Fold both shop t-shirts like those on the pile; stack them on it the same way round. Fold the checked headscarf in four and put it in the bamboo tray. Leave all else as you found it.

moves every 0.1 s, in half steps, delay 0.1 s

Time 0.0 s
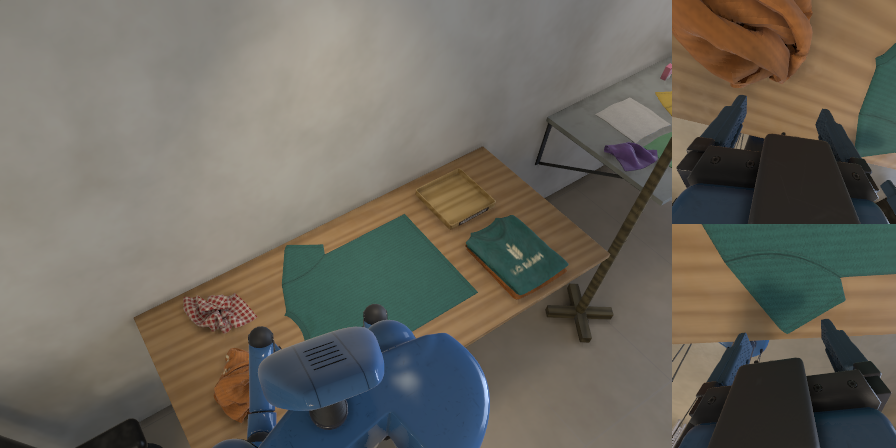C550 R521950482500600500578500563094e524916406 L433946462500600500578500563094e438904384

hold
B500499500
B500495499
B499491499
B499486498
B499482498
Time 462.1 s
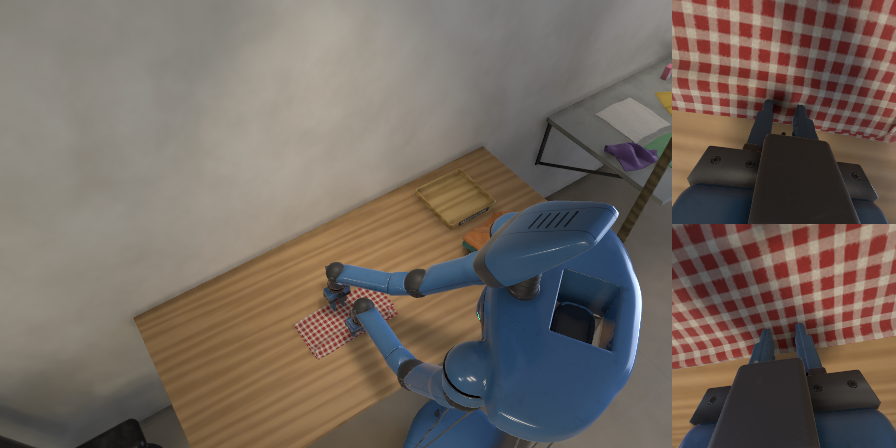C550 R490984549500600501415500448029e560901519 L507983521490598517585500552029e549911441

hold
R500502500500500500495 L502508498500500500495
hold
hold
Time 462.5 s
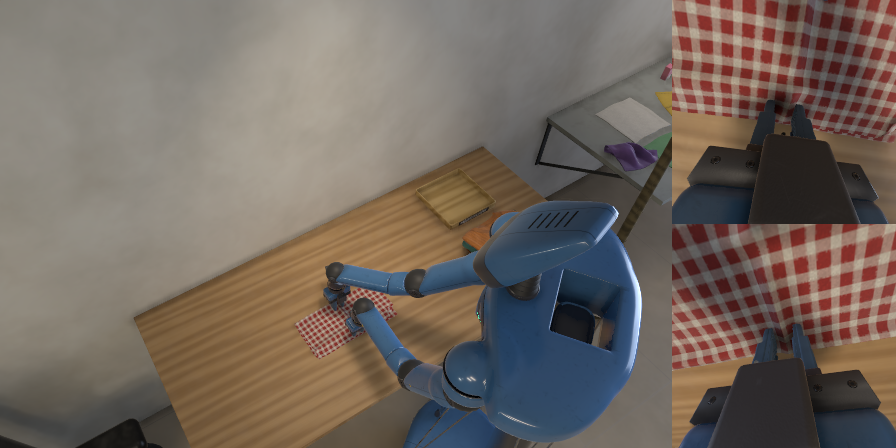C550 R490984549500600501415500448024e560901519 L507983521490598517585500552025e549911441

hold
R500502500500500498495 L500508498500500500494
hold
hold
hold
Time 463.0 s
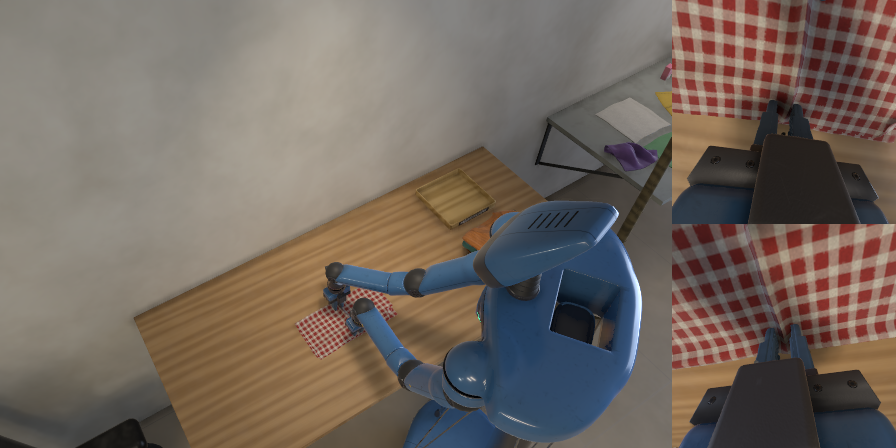C550 R490984549500600501415501448019e559901519 L507983521489598517585500552019e549911441

R500502502500500500495 L502508498498500498495
hold
hold
L500506498500500500500
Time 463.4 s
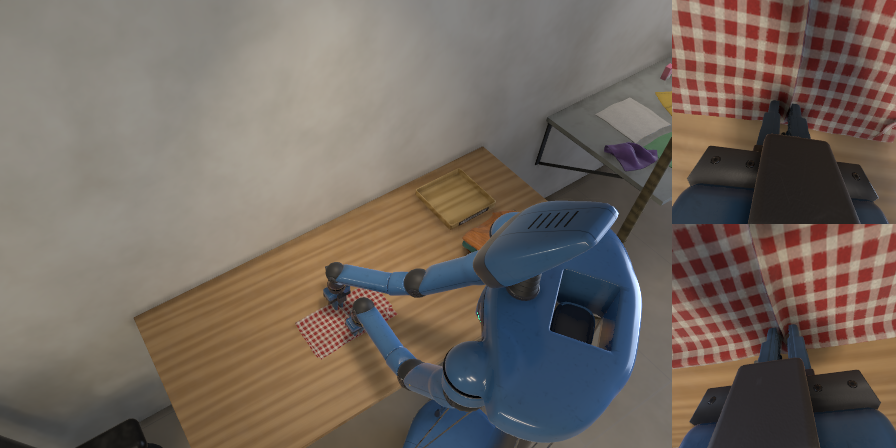C550 R490984549500600501415500448014e559901519 L507983521490598516585500552015e549910441

R500502500500500500495 L500508498500500500495
hold
hold
hold
R500502502500500500497 L502508498500500500497
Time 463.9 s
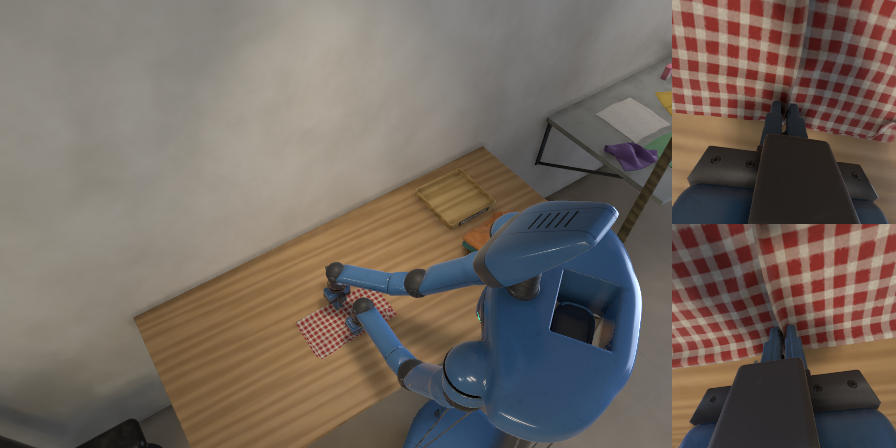C550 R490984549500600501415500448009e560901519 L507983521490598517585500552010e549911441

hold
R500502502500500500505
hold
R498502500500500500495
hold
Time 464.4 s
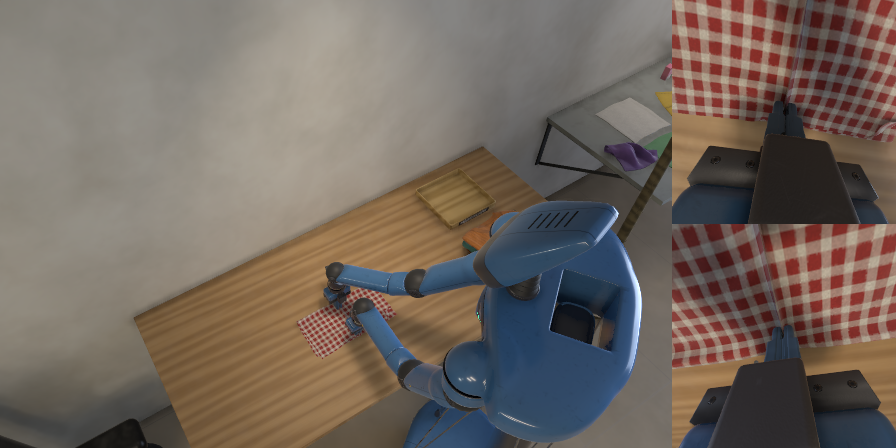C550 R490984549500600500415500448002e560901519 L507983521489598517585500552005e549911441

hold
R500502502
hold
hold
hold
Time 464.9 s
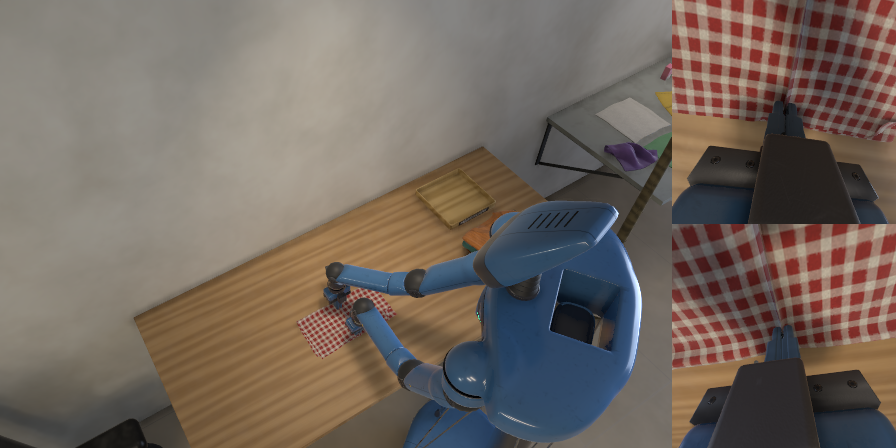C550 R490984549500600500415500448002e560901519 L507983521489598517585500552005e549911441

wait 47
R500492500 L502496496
R500480500 L502486496
R498472500 L500476500500500500495
R500470500 L500470500500500500500
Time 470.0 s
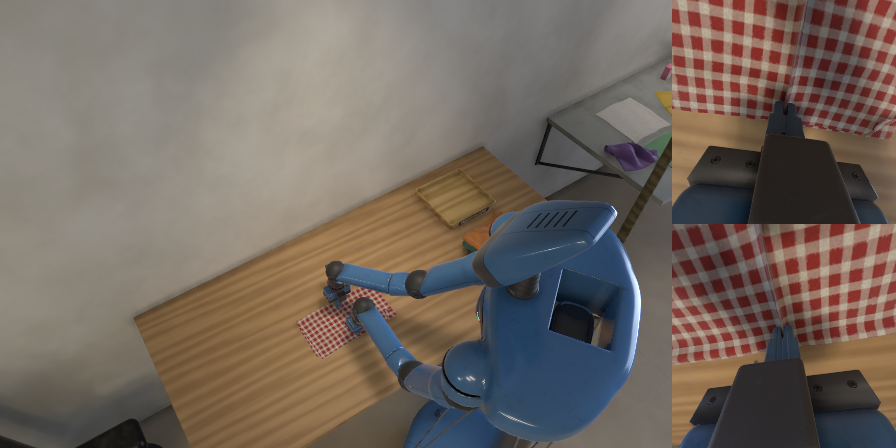C550 R490981549500600500415500448002e561903519 L507981520490598517585500552004e550911440

R500468500 L500466498
R500464500 L500464500
R500460500 L500460500
R500458500498498498500 L500456500498500498500
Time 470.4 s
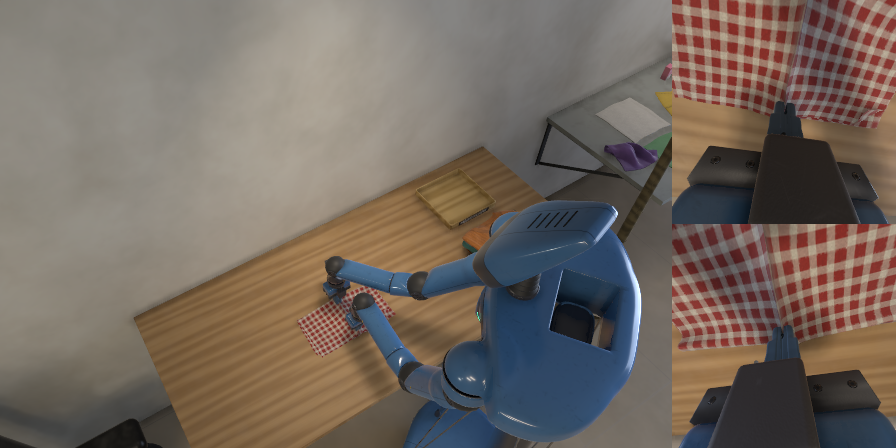C550 R489974549500600501415500448002e562904518 L507974520490598517585500552002e550912440

R500452500 L500452500
R500446500500500500500 L500446500
R500442498498500502500 L502442500498500502500
R500436498496500504500 L502438500496500504500
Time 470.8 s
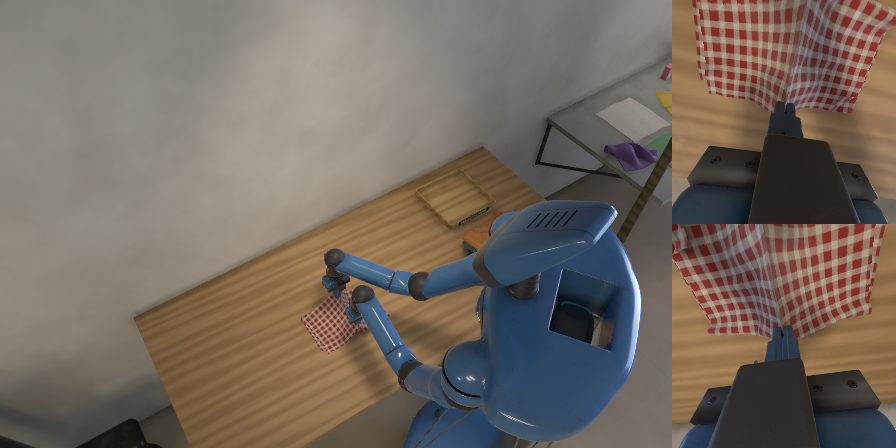C550 R489963549500600500415500447002e563904518 L507962520490598516585500552002e550911440

R500432500497500506500 L500432500497500506500
R502430502497500506500 L500428500495500507500
R500428500495500507500 L502428500495500507500
R500428500495500509500 L502430502495500509500
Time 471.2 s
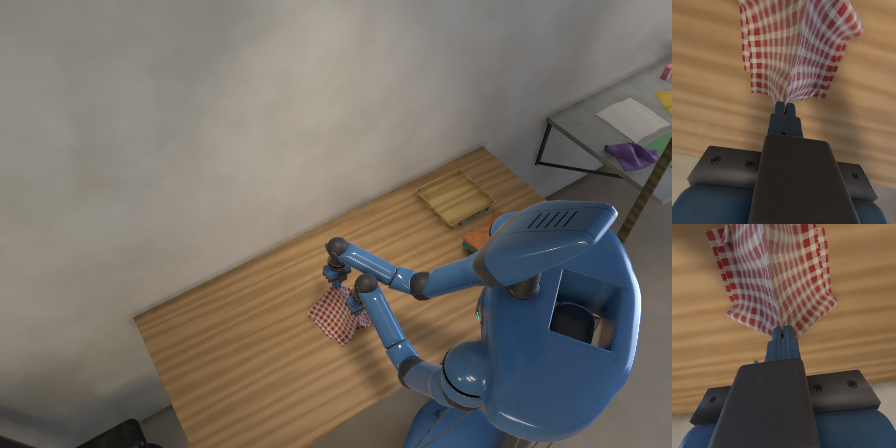C550 R489946549494600497415493448002e564905519 L507945520485598513585506552002e550909443

R500432500493504511500 L498432500493504513500
R500436500493510515500 L498436498493510515500
R502440500492514517500 L496440498492514519500
R502444502492516519500 L494442497492514521500
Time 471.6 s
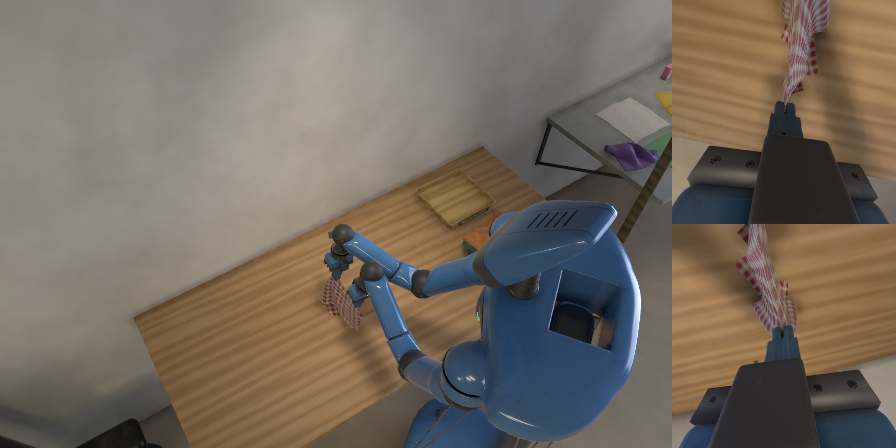C550 R489933549485599493414483452002e564905521 L507933520477597510587516547002e550907447

R502446502492516521500 L490446497492516521500
R502450502492514519500 L488450497492516519500
R502456502492514517500 L486456497492514519500
R500460502494514517500 L486460497494512517500
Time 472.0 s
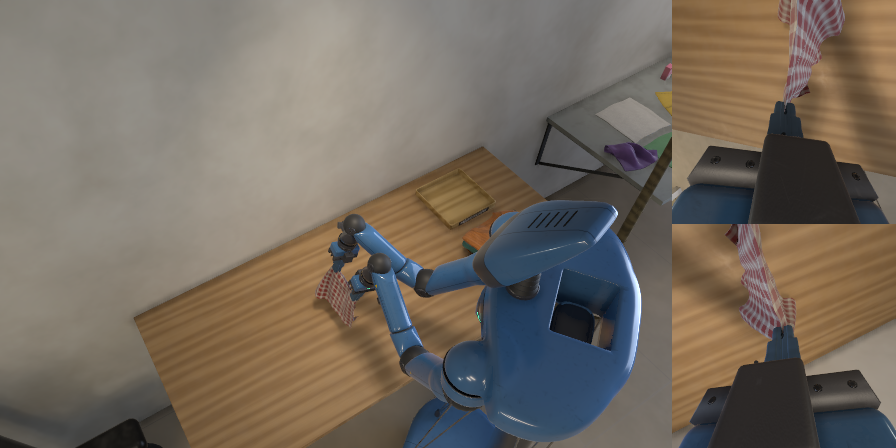C550 R490921550469595490412468464002e567906522 L505921520463593508588532536002e551906450

R500466502494512517500 L485464495493512515500
R500468502493510515500 L485468495493512515500
R502472502495510513500 L487474495495510513500
R502476502497510510500 L488476497495508513500
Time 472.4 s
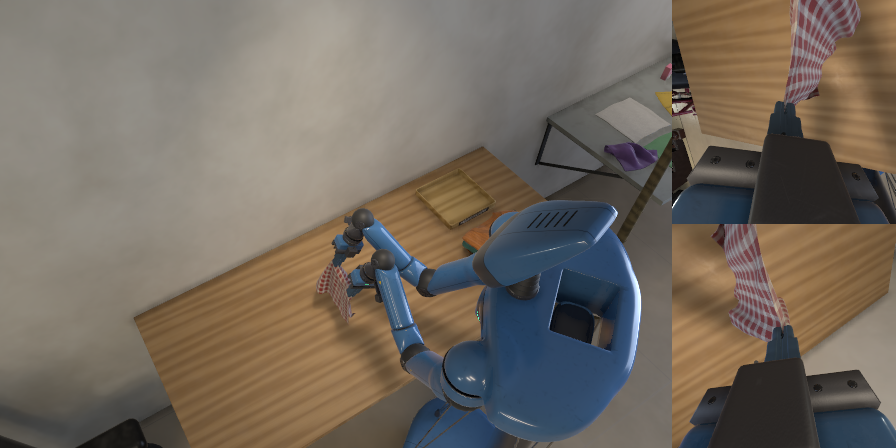C550 R490914550458590489414456474002e570907523 L501914519454588507586543526002e552905451

R502480502497508508500 L488478497497508510500
R502480502495506509500 L490480497497506510500
R500482502495506509500 L490484497497506508500
R500486502497506508500 L492486497497506508500
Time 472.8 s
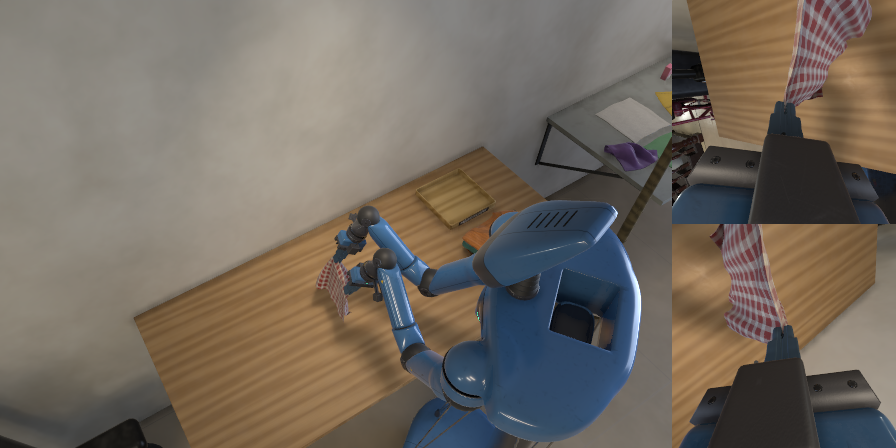C550 R490909551450586489416449481002e572908524 L499909518447584507584551519002e552904452

L494490499
R502496500
hold
hold
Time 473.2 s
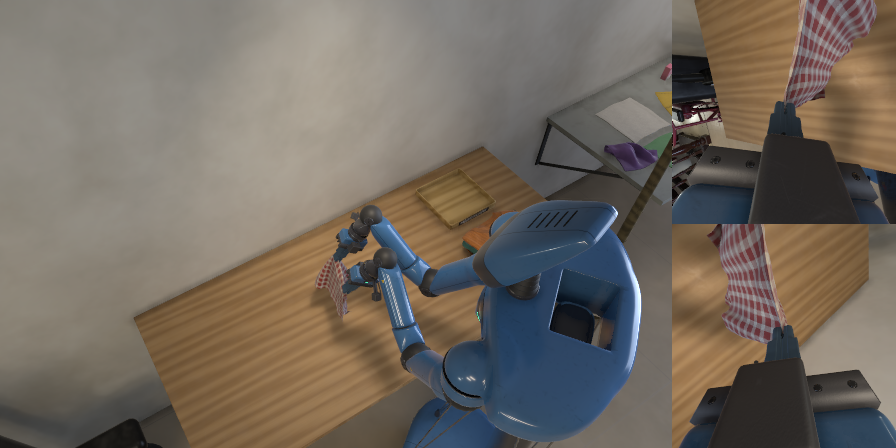C550 R491908551448585489417447482002e572909524 L498907518445583508583553518002e552904452

hold
L502500498
hold
hold
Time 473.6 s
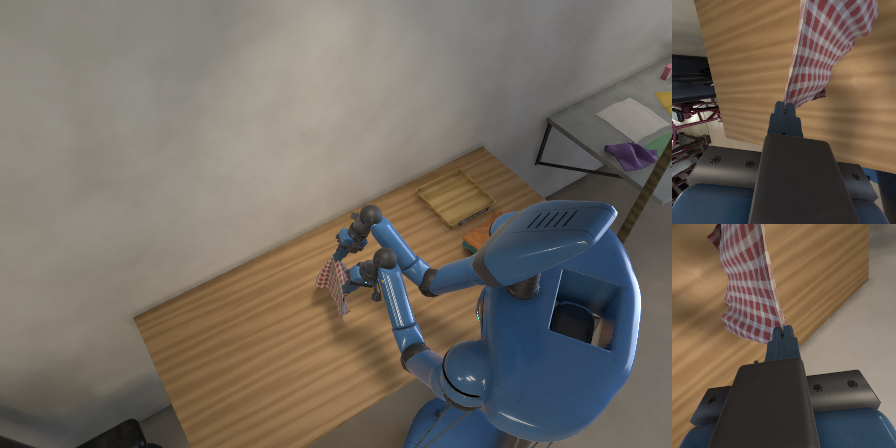C550 R490908551448585489417447482002e572909524 L498908518445583508583553518002e552904452

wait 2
R500496500500500500510 L500498500
R500494500500500500518 L498498500
R500494500 L498496500
R500494498500500500526 L498494500
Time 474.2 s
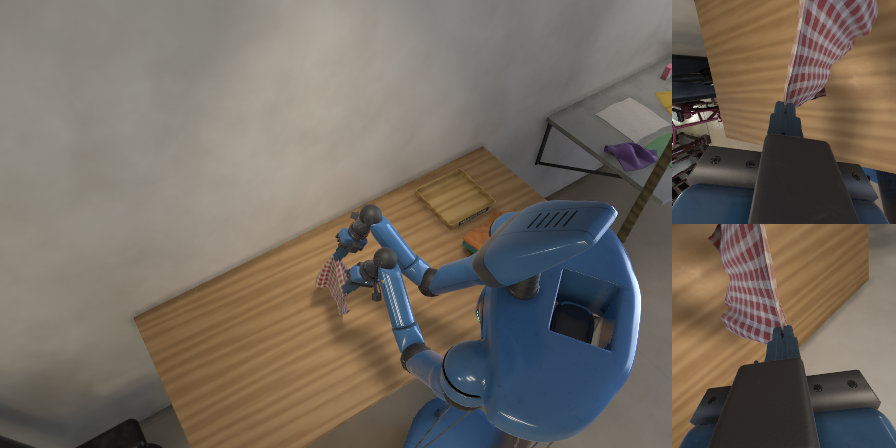C550 R490907551449585489417447482004e572908524 L498907518445583508583553518002e552904452

R500494498 L498492500
R500496500500502502504 L498490498
R504498502496506502500 L498488498508496501500
R508500501490510505503 L496484498516492502500
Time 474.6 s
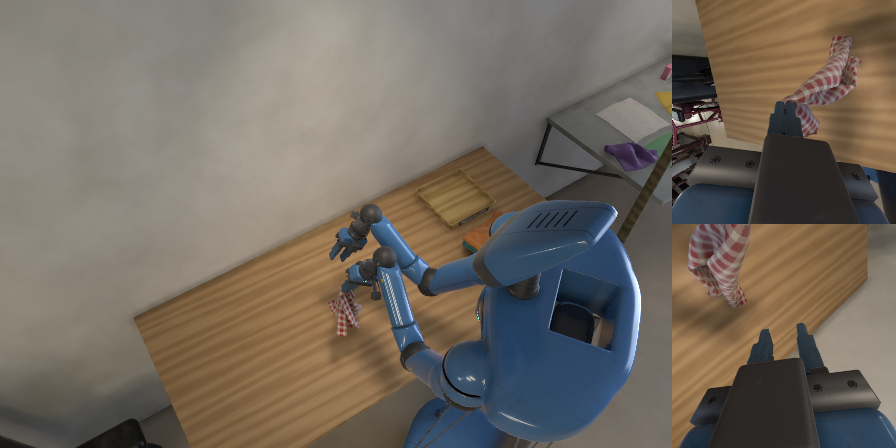C550 R490906551448585489417447483034e572908524 L497906518445583508583553518002e552904452

R510500503489510507500 L496480498518490504500
R517500504488510505503 L496474498518488504500
R521502508488512505500 L494468499518488502500
R525502508489512507504 L492462497518488502500
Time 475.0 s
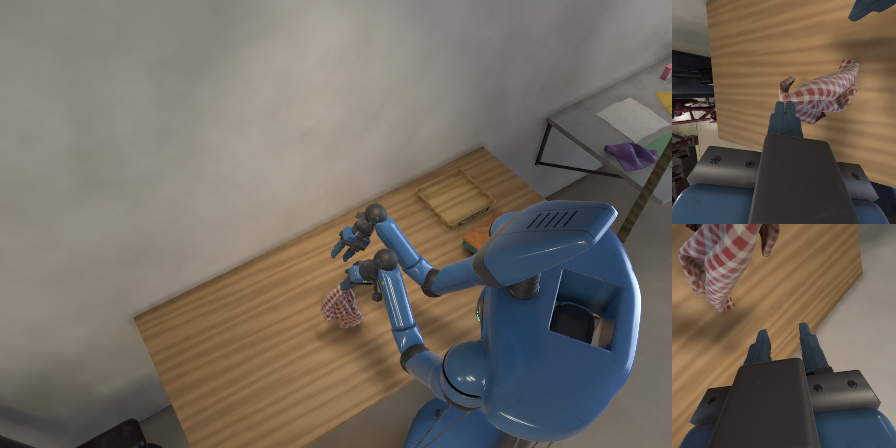C550 R493906552444582487418443493040e575910525 L496902518443581514580552531002e552905451

R527502507489512507500 L494458497518490504500
R529504507488510505504 L494456497518490504500
R533504509488510505500 L492452497518488504500
R535502509488512505503 L492450497518488502500
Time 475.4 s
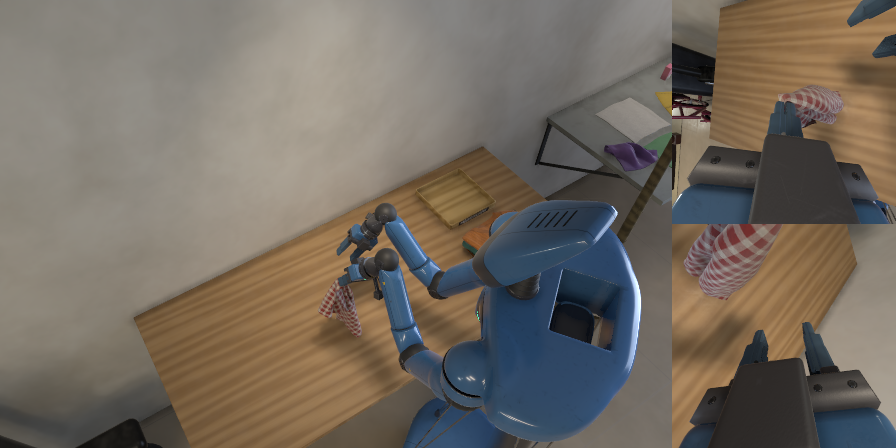C550 R498907554439578485421439506048e581913524 L495893517439577521576548544002e551904452

R535504509488512505500 L492450497516488502500
R533504507489510507504 L492448497517488504500
R533504505487510507500 L492448497518488504500
R532504503486512505503 L490448497518490504500
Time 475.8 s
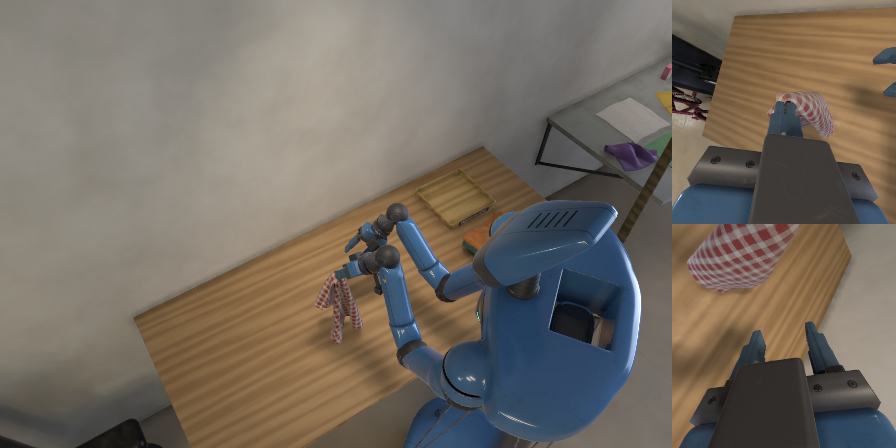C550 R506908556434573484425436518055e588916523 L493882516435572525570543557002e549901455

R530504503488512505500 L490450497518490504500
R526506499488510505500 L492452497518488502500
R524506498486512503500 L492454497518492502500
R522506496482514504504 L492458497518496502500
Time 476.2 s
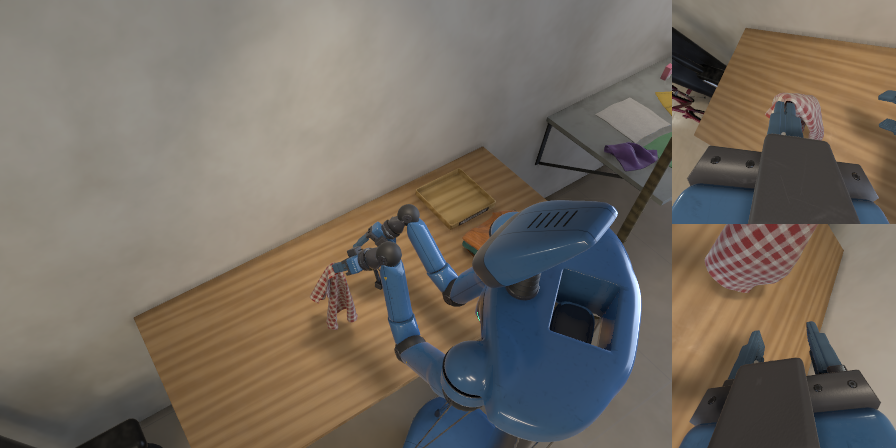C550 R513909556429568482430436532058e596920519 L490869516431566530563535569002e547897458

R521506492478516502500 L492460497518500504500
R521508490476518500500 L492458499517504504500
R521510490474518501500 L492458499516506502500
R521510490472518501500 L492460497516506502500
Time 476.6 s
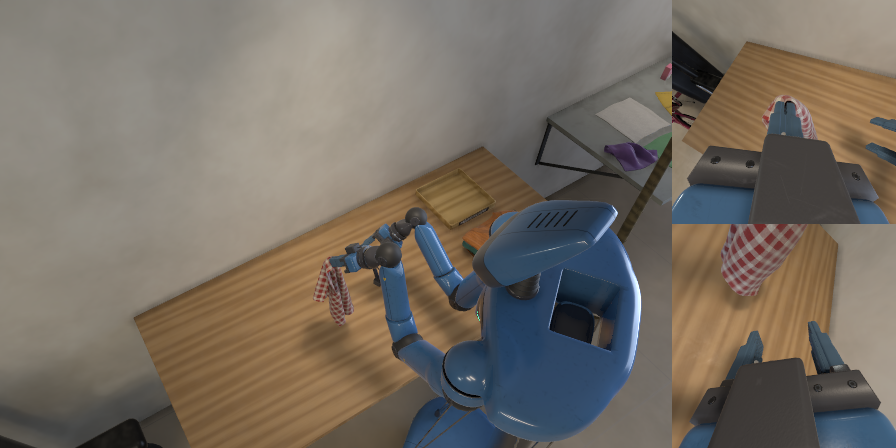C550 R517911555426565481436441549062e600921516 L489861515430560538563528573002e545896458

R523512488472518501500 L492460497516508502500
R523514486474518501503 L494458499518508502500
R523514486474518501500 L492458497518506502500
R523516486472518501505 L492458497516506502500
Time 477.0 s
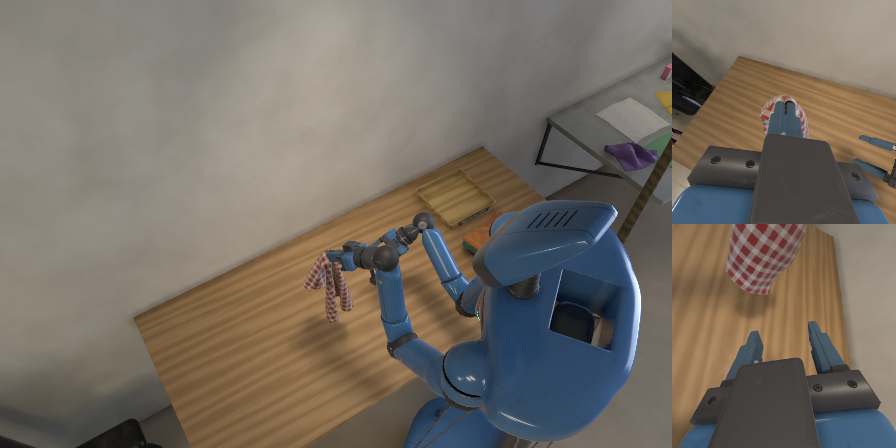C550 R522913552423560479444453569062e605923511 L487853515431554549566520572002e541894458

R525518484472518501500 L492460497516506502500
R524518482472518501500 L494460499516508502500
R524518480474518501500 L494458499516508502500
R524518480474518501500 L492458497518506502500
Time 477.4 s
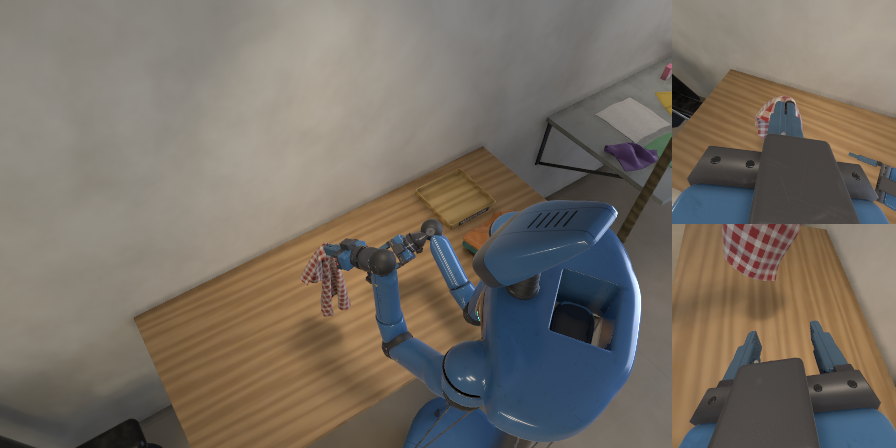C550 R528917549420555477456470584067e611925503 L485844514433546558570512571002e537892458

R522520478472520501500 L492460497518506502500
R522520476472520501503 L492460497516506502500
R522520476474518501500 L492460499516508502500
R522520478476516500500 L492462499516508502500
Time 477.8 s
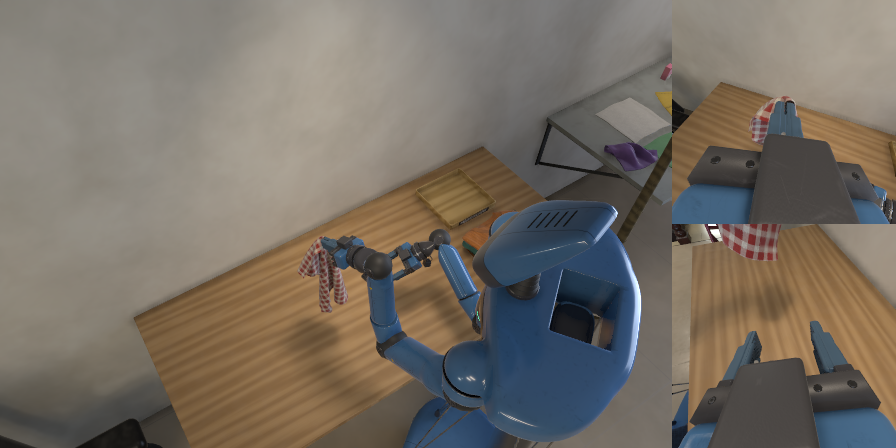C550 R533922544416550479469488594067e618925493 L483835514435537567573504568002e533890457

R513514485484510500500 L496476498
R504504496
hold
L500500502
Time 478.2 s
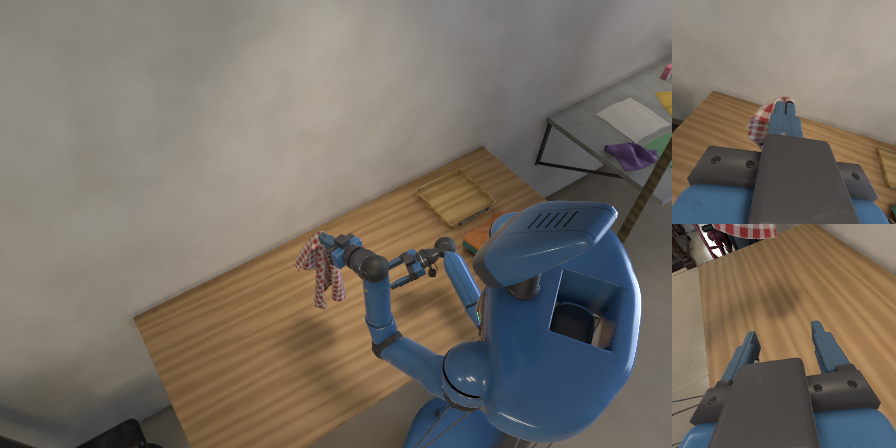C550 R536924541414547480477500597070e621925487 L482829513437531571575500566002e530889456

hold
hold
hold
hold
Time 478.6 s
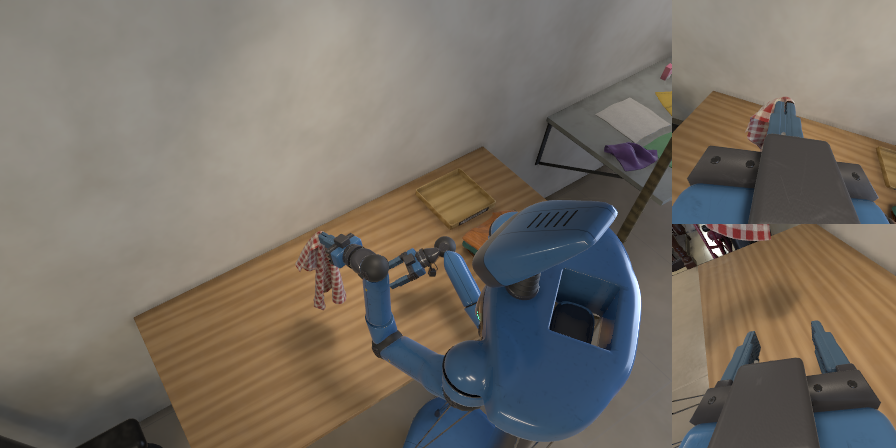C550 R536924541414547479477500597070e621925487 L482829514437531571575500566002e530889457

hold
hold
hold
hold
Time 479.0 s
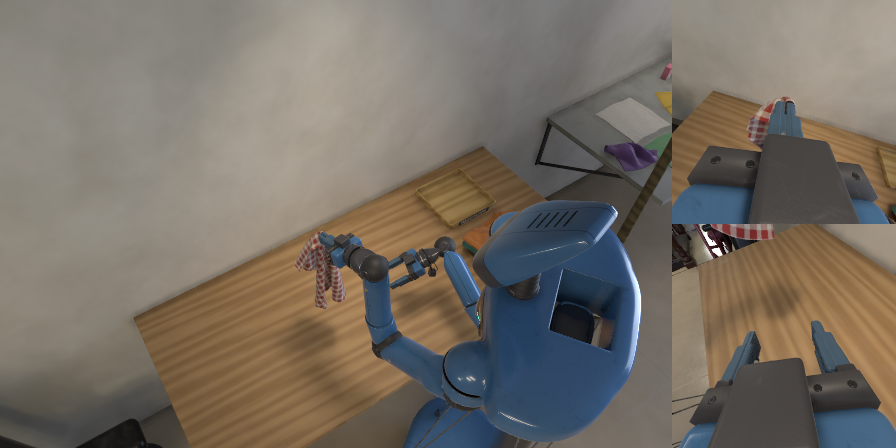C550 R536924541414548479476500597070e621925487 L482829514437531571575500566002e530889457

hold
hold
hold
hold
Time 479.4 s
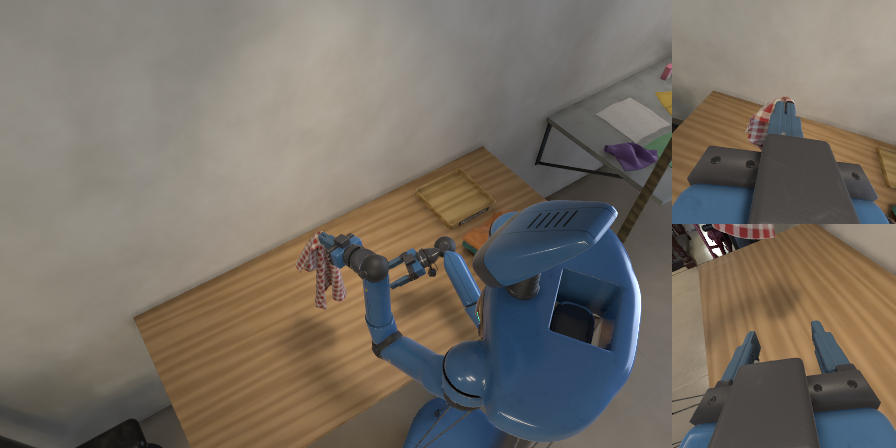C550 R536924541414548479476500597070e621925487 L482829514437531571575500566002e530889457

hold
hold
hold
hold
